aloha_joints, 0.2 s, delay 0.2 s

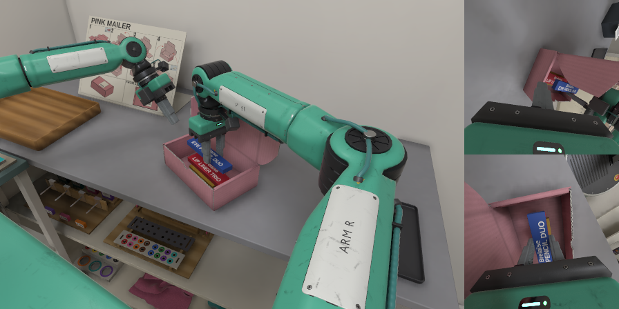R joints 94 -1 -93 69 -85 89 -1, 616 120 941, -1 -2 -100, -94 33 0, 30. L joints 88 54 -86 81 120 -74 22, 669 292 963, 3 -59 -80, -3 -81 59, 0. Torso joints 571. Base. Camera 99 -220 1423, 69 38 -61, 51 -86 4
[1.531, 0.947, -1.501, 1.422, 2.102, -1.296, 0.386, 0.00, 1.643, -0.022, -1.623, 1.205, -1.485, 1.561, -0.013, 0.28, 0.571, 0.000, 0.000, 0.000]

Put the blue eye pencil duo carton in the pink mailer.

[1.531, 0.948, -1.501, 1.423, 2.102, -1.296, 0.386, 0.00, 1.586, -0.038, -1.659, 1.183, -1.529, 1.502, -0.019, 0.22, 0.572, 0.000, 0.000, 0.000]
